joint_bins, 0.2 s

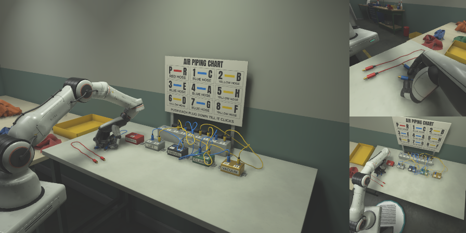R joints 17 55 63 -111 -127 119, 566 -83 -2, -49 -6 -87, -11 99 0, 9, tips 25 45 155, 25 89 156, 9 62 105, -14 57 94, -30 55 85. Torso joints 471. Base. Camera -599 -744 596, 93 22 -30, 24 -97 1

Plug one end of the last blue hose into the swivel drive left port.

128 128 128 128 128 128 7 128 131 128 128 124 127 128 128 128 128 128 128 128 128 128 128 128 128 128
